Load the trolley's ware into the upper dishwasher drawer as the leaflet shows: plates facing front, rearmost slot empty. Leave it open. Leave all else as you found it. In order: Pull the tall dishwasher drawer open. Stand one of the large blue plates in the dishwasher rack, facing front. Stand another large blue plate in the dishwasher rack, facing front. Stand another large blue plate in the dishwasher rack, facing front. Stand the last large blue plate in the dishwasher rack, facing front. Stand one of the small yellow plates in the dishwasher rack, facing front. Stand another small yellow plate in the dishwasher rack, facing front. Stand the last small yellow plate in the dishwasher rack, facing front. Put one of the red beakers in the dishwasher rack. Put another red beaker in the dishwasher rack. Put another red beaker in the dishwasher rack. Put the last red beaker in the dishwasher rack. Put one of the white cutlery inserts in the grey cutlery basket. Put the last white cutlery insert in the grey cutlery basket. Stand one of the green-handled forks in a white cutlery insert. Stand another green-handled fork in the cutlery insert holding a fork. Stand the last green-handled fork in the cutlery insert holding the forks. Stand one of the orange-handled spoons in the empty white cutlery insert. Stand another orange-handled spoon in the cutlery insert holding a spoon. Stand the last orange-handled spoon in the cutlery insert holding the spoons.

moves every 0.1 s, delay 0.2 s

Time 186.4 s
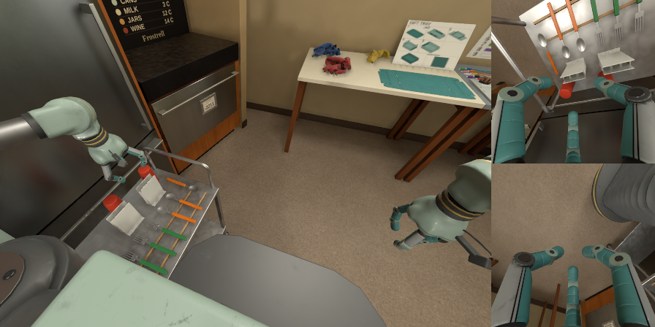C549 R599619293500600500406500534033t500475646i522512646m479512647e640560235 L399620352503599517482517403073t500545646i538477646m461478646e363552281 E520548

hold
hold
L494502513
L486505527
L479509542
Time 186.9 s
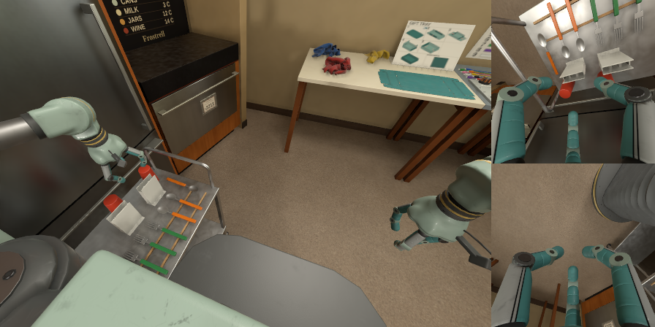C549 R599619293500600500406500534033t500475646i522512646m479512647e640560236 L399620352503599517482517403073t500545646i538477646m461478646e363552281 E520548

L476511549
L474513552
L474515552
L476522548
L480532541
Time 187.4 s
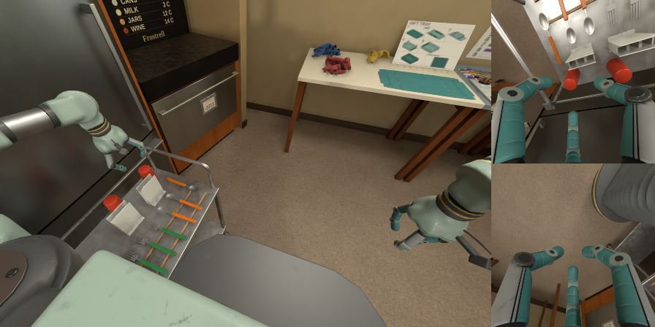C549 R599619293500600500406500534033t500475646i522512646m479512647e640560235 L391625369503599516482517403073t500545646i538477646m461478646e368554293 E520548

L485544529
L491550517
L495547507
L499536501
L500521499
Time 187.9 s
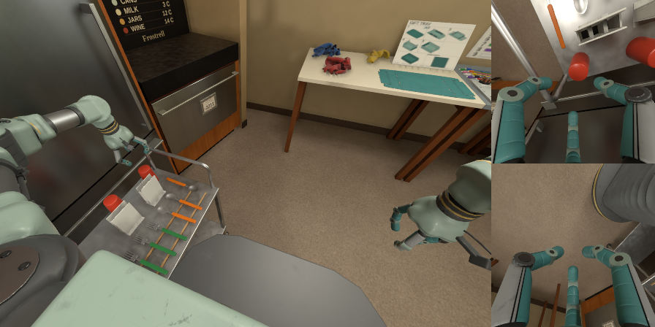C549 R599619293500600500406500534033t500475646i522512646m479512647e640560235 L382641386503599516482517403073t500545646i538477646m461478646e379562309 E520548

hold
hold
hold
hold
hold
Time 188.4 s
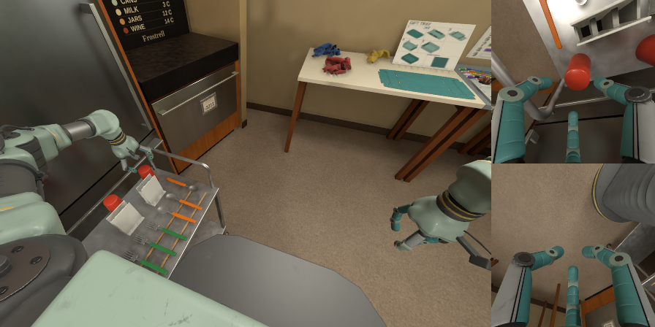C549 R599619293500600500406500534033t500475646i522512646m479512647e640560235 L382651387503599517482517403073t500545646i538477646m461478646e382566311 E520548

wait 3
L501510498
L502522497t500497500i498502500m502501500
L503531496t500496500i495503500m505503500e512514510
L502530497t500498500i498501500m502501500
L501525498t500495499i494503499m506503499
L501520498t500501500i501500500m499500500
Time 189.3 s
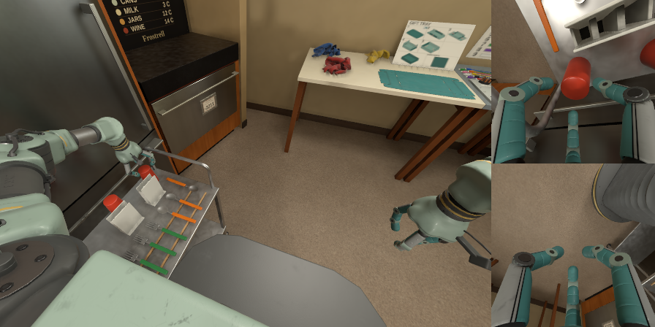C549 R599619293500600500406500534033t500475646i522512646m479512647e640560235 L382659386503599517482517403067t500542646i536479646m464479647e383569313 E520548

L501512498t500501500
hold
hold
Lt500496500i497502500m504502500
Li496502500
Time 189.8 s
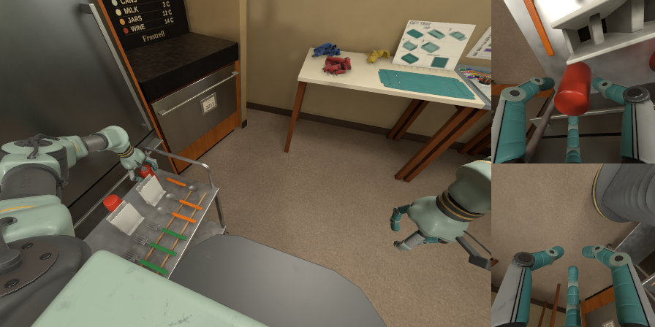C549 R599619293500600500406500534033t500475646i522512646m479512647e640560235 L382667386503599517482517403067t500542646i536480646m464479646e387574315 E520548

Lt500496500m504502500
Lt500496500i496502500m504502500
Lt500496500i496502500m504502500
Lt500496500i496502500m504502500
Lt500496500i496502500m504502500
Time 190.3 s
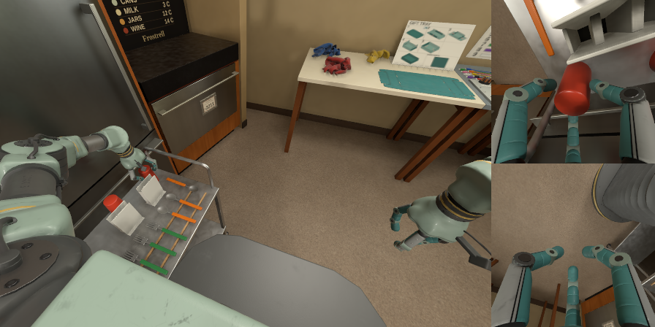C549 R599619293500600500406500534033t500475646i522512646m479512647e640560235 L382666386503599517482517403057t500536646i532482646m469482647e387574315 E520548

Lt500496500i496502500m501500500
Lt500498500i496502499m504503499
L500498499t500493498i490506497m511507496
Lt500488496i484510494m518511493
Lt500487496i484510494
L501496499m516509494
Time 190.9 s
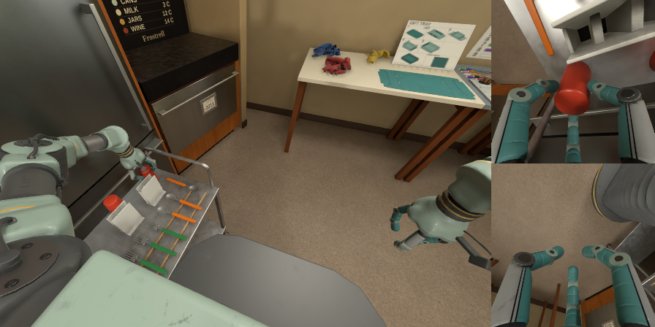C549 R599619293500600500406500534033t500475646i522512646m479512647e640560235 L382666386503599517482517403050t500533647i528484646m471484646e387574315 E520548

L501488499
L501476499
L500461499
L501449498
L500441498
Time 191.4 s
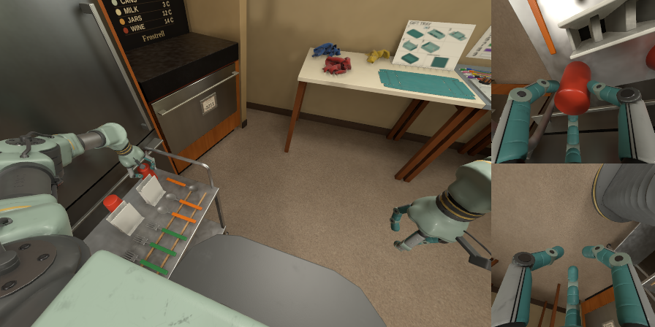C549 R599619293500600500406500534033t500475646i522512646m479512647e640560235 L382662386503599517482517403049t500533646i528484646m472484646e386572314 E520548

L501438498
L501438497
L502439492
L504443481500497500500
L506450468500494500500
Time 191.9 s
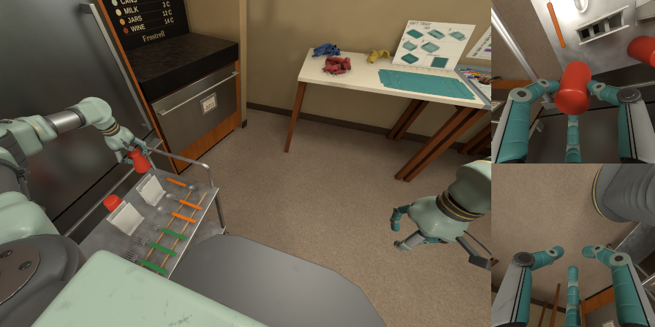C549 R599619293500600500406500534033t500475646i522512646m479512647e640560235 L382636386503598517482517403049t500533646i528484646m472484646e378561308 E520548

L508459456500492500500
L509466449500491499500
L511471445500490499500
L511473444499490499500
L511474444499490500500e484497460
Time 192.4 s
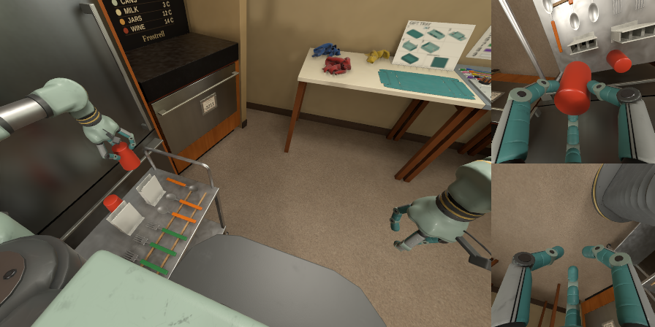C549 R599619293500600500406500534033t500475646i522512646m479512647e640560235 L385617370501598518492518402049t500533646i528484646m472484646e368554293 E520548

L510474446499491500500e486499463
L509478454499492500500
L508482464499494499500
L505490479499496499500
hold
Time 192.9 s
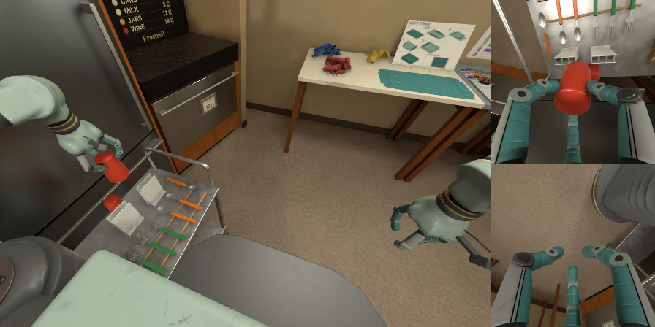C549 R599619293500600500406500534033t500475646i522512646m479512647e640560236 L389606348498598518506518402049t500533646i528484646m472484646e361552274 E520548

Li484508494m515510495
hold
hold
B499500501
B495501508
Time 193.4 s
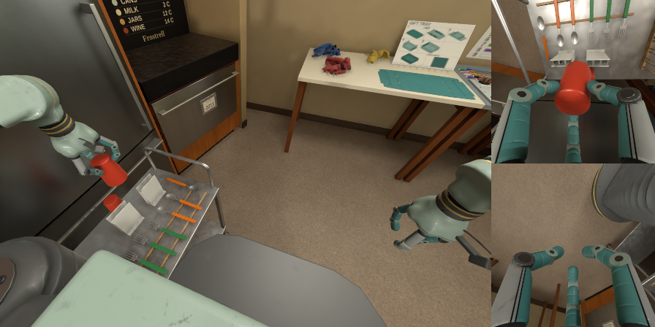C549 R599619293500600500406500534033t500475646i522512646m479512647e640560235 L390605344498599517509517402049t500533646i528484646m472484646e360551271 E520548

B485504522
B473506538
B463508553
B455509564
Li486509494m516509494 B449511573
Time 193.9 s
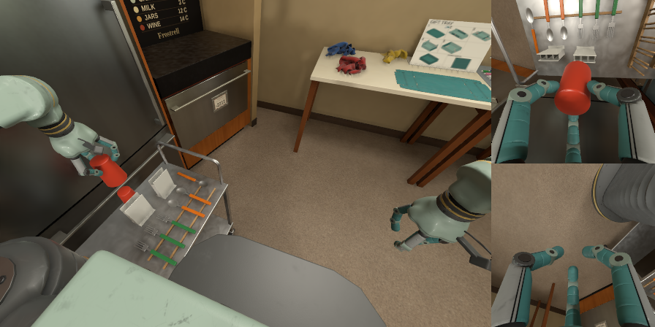C549 R598619292499600500406499534033t500475646i522512646m479512647e640560232 L389605343498599516509517402049t500533646i527484646m472484646e360551272 E520548

B446511576
B447510576
B450509572
B455509565
B463508554
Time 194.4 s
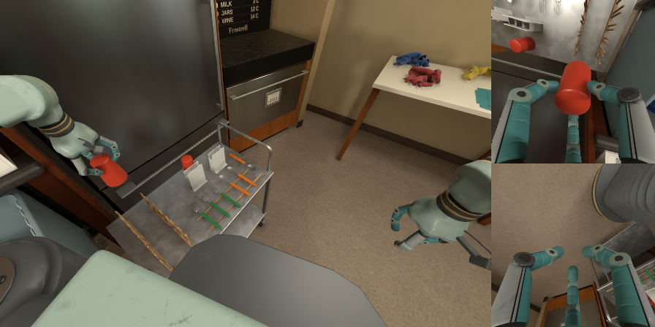C549 R600619293500600500406500534033t500475646i522512646m479512647e643560234 L390605344499599517509517402049t500533646i528484646m472484646e364551276 E520548

B473506539
B485504523
B494503511
B495508513
B490518527
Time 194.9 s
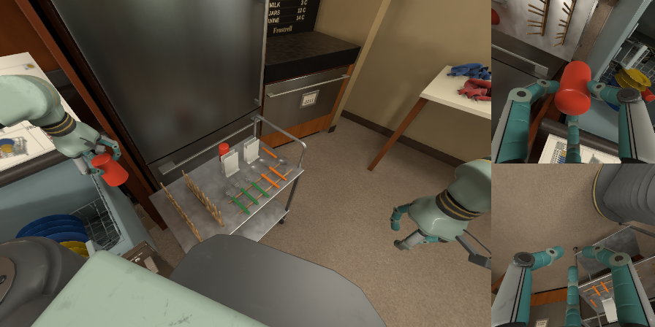C548 R600619294500600500406500534033t500475646i522512646m479512647e642560237 L391605345499598517509517402049t500533646i528484646m472484646e362551274 E520548

B482529544
B475538558
B470544568
B467547575
B466548577
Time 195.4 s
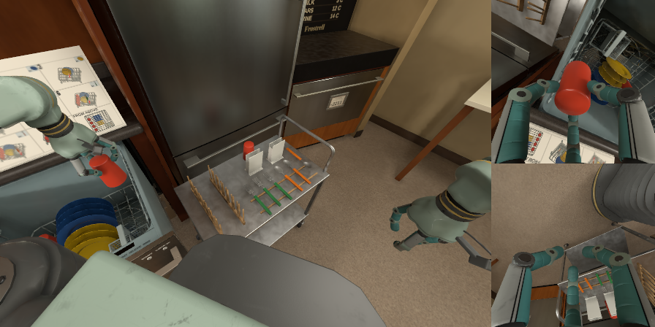C549 R598619293499600500406499534033t500475646i522512646m479512647e641560232 L389604343498599517509517402049t500533646i528484646m472484646e362551273 E520548

B468546574
B471542568
B476536558
B481529545
B488519529
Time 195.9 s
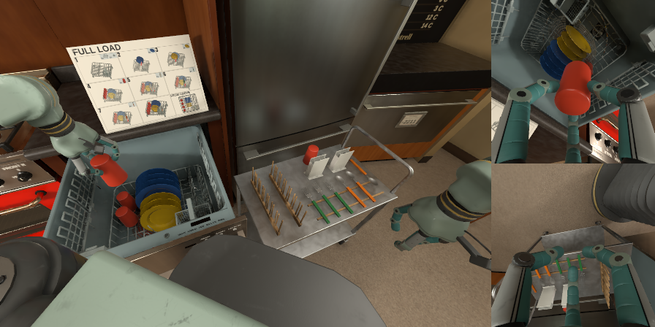C549 R600619293500600500406500534033t500475646i522512646m479512647e644560232 L391605344499599517509517402049t500533646i528484646m472484646e364551274 E520548

B494508513
hold
hold
hold
hold
